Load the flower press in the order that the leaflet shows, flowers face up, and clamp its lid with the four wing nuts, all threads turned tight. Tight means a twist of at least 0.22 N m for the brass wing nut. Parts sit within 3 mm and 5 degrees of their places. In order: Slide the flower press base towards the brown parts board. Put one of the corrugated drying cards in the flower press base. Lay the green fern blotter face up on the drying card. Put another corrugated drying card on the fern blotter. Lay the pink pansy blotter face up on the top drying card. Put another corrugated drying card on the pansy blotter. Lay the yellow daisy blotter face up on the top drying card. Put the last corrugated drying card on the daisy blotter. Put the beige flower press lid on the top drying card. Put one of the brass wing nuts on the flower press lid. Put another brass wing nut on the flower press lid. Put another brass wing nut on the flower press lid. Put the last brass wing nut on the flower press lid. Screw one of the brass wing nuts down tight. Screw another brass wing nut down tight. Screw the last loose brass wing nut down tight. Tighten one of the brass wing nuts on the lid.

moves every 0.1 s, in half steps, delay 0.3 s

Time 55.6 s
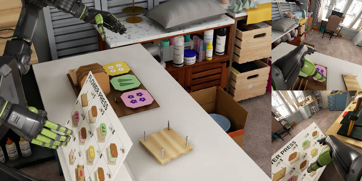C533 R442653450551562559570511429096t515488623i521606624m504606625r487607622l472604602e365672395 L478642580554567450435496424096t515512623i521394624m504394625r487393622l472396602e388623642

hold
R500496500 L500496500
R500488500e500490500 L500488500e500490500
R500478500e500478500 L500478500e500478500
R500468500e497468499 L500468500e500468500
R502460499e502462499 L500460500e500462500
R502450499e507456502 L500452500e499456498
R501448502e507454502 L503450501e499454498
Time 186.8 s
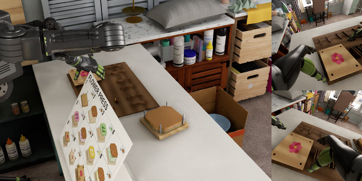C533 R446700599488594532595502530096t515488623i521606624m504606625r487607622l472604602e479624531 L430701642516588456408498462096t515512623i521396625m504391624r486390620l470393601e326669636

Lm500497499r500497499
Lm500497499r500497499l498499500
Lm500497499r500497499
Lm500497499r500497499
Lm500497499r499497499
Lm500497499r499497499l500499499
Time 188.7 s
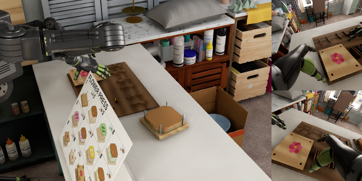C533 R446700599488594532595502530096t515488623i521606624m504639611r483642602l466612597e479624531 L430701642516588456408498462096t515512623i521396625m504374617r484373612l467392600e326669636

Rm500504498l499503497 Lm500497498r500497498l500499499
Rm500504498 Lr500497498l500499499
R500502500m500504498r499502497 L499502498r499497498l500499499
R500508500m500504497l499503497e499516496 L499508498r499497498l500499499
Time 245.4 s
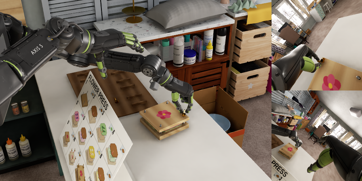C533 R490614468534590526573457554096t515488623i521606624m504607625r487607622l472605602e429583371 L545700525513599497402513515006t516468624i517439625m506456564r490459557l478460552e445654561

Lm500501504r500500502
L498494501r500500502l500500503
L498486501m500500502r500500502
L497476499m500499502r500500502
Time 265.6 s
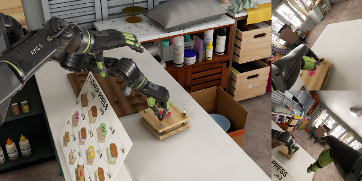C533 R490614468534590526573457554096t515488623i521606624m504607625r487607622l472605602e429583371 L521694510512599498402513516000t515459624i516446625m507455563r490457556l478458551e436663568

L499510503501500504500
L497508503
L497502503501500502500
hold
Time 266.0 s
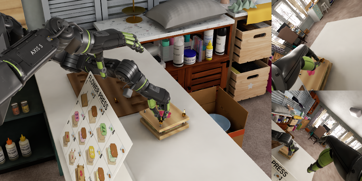C533 R490614468534590526573457554096t515488623i521606624m504607625r487607622l472605602e429583371 L521697511510600499402510516000t515459624i516446625m507455563r490457556l478458551e436664567

hold
hold
hold
hold
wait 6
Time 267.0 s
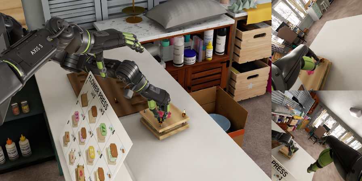C533 R490614468534590526573457554096t515488623i521606624m504607625r487607622l472605602e429583371 L521697511509600499402509516000t515459624i516446625m507455563r490457556l478458551e436664567

hold
hold
hold
hold
hold
Lt503487495
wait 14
L498500501
hold
L498504501
L498506501
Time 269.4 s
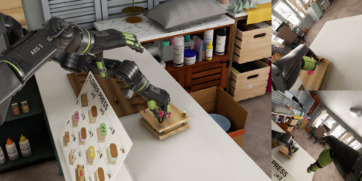C533 R490614468534590526573457554096t515488623i521606624m504607625r487607622l472605602e429583371 L521697511509600499402509516000t515458624i516446625m507455563r490457556l478458551e436664567

L496508501
L496508501
L496510501
L498498501
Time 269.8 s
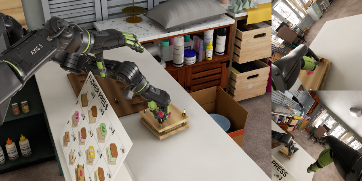C533 R490614468534590526573457554096t515488623i521606624m504607625r487607622l472605602e429583371 L521699511509600499402509516000t515458624i516446625m507455563r490457556l478458551e436664567

hold
hold
hold
hold
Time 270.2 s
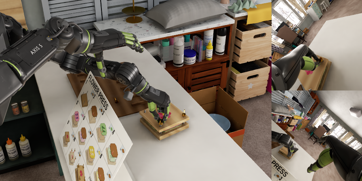C533 R490614468534590526573457554096t515488623i521606624m504607625r487607622l472605602e429583371 L521699511509600499402509516000t515458624i516446625m507455563r490457556l478458551e436664567

hold
hold
hold
hold
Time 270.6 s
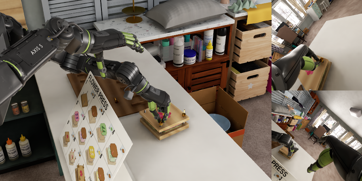C533 R490614468534590526573457554096t515488623i521606624m504607625r487607622l472605602e429583371 L521699511509600499402509516000t515458624i516446625m507455563r490457556l478458551e436664567

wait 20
L496498501
L494496502
hold
hold
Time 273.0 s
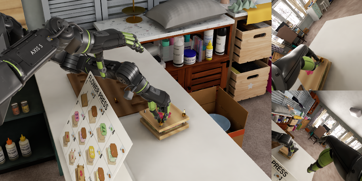C533 R490614468534590526573457554096t515488623i521606624m504607625r487607622l472605602e429583371 L521699511509600499402509516000t515458624i516446625m507455563r490457556l478458551e436664567

Lt501488496
hold
hold
hold
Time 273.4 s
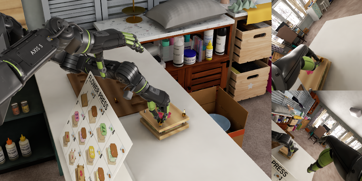C533 R490614468534590526573457554096t515488623i521606624m504607625r487607622l472605602e429583371 L521699511509600499402509516000t515458624i516446625m507455563r490457556l478458551e436664567

hold
L499498503
hold
L497498503
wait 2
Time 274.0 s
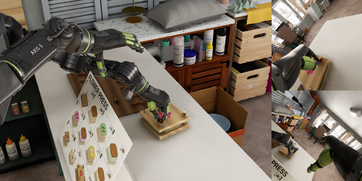C533 R490614468534590526573457554096t515488623i521606624m504607625r487607622l472605602e429583371 L521699511509600499402509516000t515458624i516446625m507455563r490457556l478458551e436664567

hold
hold
L498500501
hold
L498500501
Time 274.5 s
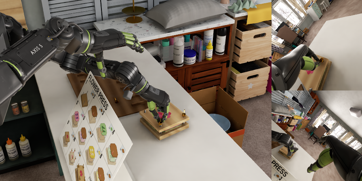C533 R490614468534590526573457554096t515488623i521606624m504607625r487607622l472605602e429583371 L521699511509600499402509516000t515458624i516446625m507455563r490457556l478458551e436664567

L498502501
hold
Lt503487495
hold
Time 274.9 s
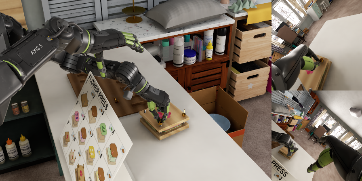C533 R490614468534590526573457554096t515488623i521606624m504607625r487607622l472605602e429583371 L521699511509600499402509516000t515458624i516446625m507455563r490457556l478458551e435664567

hold
L498496501
hold
hold
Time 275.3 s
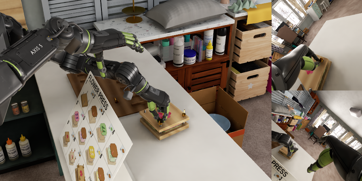C533 R490614468534590526573457554096t515488623i521606624m504607625r487607622l472605602e429583371 L521699511509600499402509516000t515458624i516446625m507455563r490457556l478458551e435664567

L499500503
hold
L498502501
L498502501
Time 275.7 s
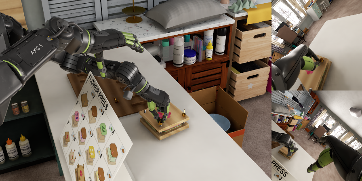C533 R490614468534590526573457554096t515488623i521606624m504607625r487607622l472605602e429583371 L521699511509600499402509516000t515458624i516446625m507455563r490457556l478458551e436664567

L499500503
hold
L497496499
hold
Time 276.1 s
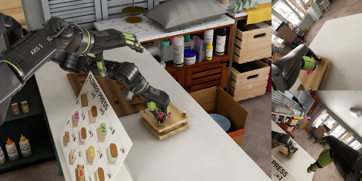C533 R489614468534590526573457554096t515488623i521606624m504607625r487607622l472605602e429583371 L521699511509600499402509516000t515458624i516446625m507455563r490457556l478458551e435664567

L500498500
hold
L498500501
L498502501
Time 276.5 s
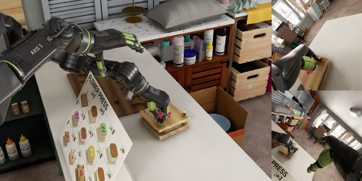C533 R490614468534590526573457554096t515488623i521606624m504607625r487607622l472605602e429583371 L521699511509600499402509516000t515458624i516446625m507455563r490457556l478458551e436664567

L498500501
L496498499
hold
L496500501
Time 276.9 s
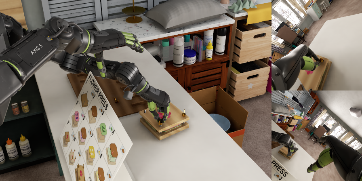C533 R489614468534590526573457554096t515488623i521606624m504607625r487607622l472605602e429583371 L521699511509600499402509516000t515458624i516446625m507455563r490457556l478458551e435664567

hold
L498502501
hold
L496500499
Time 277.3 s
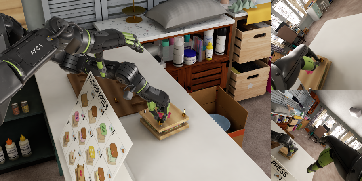C533 R490614468534590526573457554096t515488623i521606624m504607625r487607622l472605602e429583371 L521699511509600499402509516000t515458624i516446625m507455563r490457556l478458551e435665567

L496496501
hold
L499500503
hold
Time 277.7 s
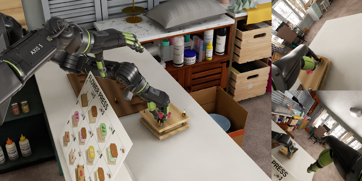C533 R490614468534590526573457554096t515488623i521606624m504607625r487607622l472605602e429583371 L521699511509600499402509516000t515458624i516446625m507455563r490457556l478458551e435665567

hold
L498500501
L499498503
hold
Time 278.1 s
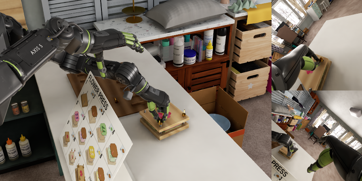C533 R490614468534590526573457554096t515488623i521606624m504607625r487607622l472605602e429583371 L521699511509600499402509516000t515458624i516446625m507455563r490457556l478458551e435665567

L497498503
L497500503
L499502503
L498502501
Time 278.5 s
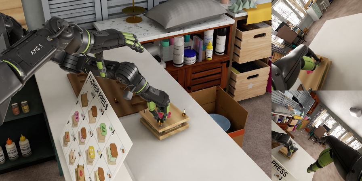C533 R490614468534590526573457553096t515488623i521606624m504607625r487607622l472605602e429583371 L521699512509600499402509516000t515458624i516446625m507455563r490457556l478458551e435665567

L498500501
L501496502
L500496500
hold
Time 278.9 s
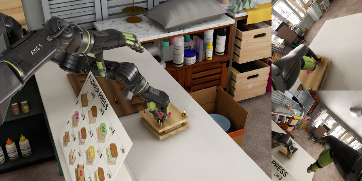C533 R489614468534590526573457554096t515488623i521606624m504607625r487607622l472605602e429583371 L521700512509600499402509516000t515458624i516446625m507455563r490457556l478458551e435665567

L498502501
hold
hold
hold
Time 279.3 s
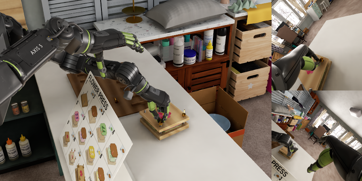C533 R490614468534590526573457554096t515488623i521606624m504607625r487607622l472605602e429583371 L521699512509600499402509516000t515458624i516446625m507455563r490457556l478458551e435665567

L500498500
hold
L500500500
hold
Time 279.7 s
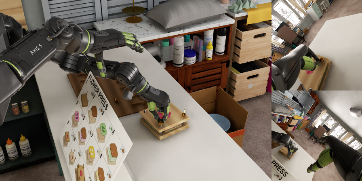C533 R489614468534590526573457554096t515488623i521606624m504607625r487607622l472605602e429583371 L521699512509600499402509516000t515458624i516446625m507455563r490457556l478458551e435665567

L498502501
hold
L498498501
L497496499
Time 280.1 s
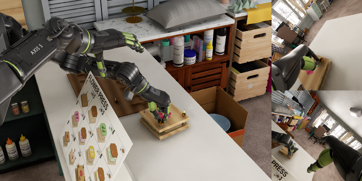C533 R490614468534590526573457554096t515488623i521606624m504607625r487607622l472605602e429583371 L521699511509600499402509516000t515458624i516446625m507455563r490457556l478458551e436665567

L497498499
hold
L497500499
L498502501
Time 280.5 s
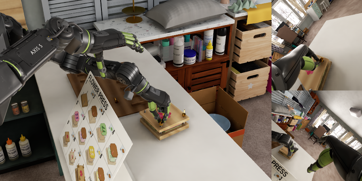C533 R490614468534590526573457554096t515488623i521606624m504607625r487607622l472605602e429583371 L521699511509600499402509516000t515458624i516446625m507455563r490457556l478458551e436664566

hold
L497500499
L495498497
hold
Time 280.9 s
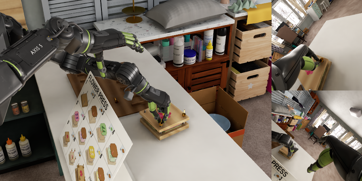C533 R489614468534590526573457554096t515488623i521606624m504607625r487607622l472605602e429583371 L521700511509600499402509516000t515458624i516446625m507455563r490457556l478458551e436665566

L496498499
L494494500
L496496501
hold
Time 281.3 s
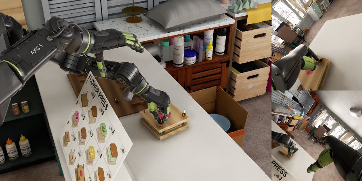C533 R490614468534590526573457554096t515488623i521606624m504607625r487607622l472605602e429583371 L521699511509600499402509516000t515458624i516445625m507455563r490457556l478458551e436665566

L498498501
L498500501
L499502503
hold
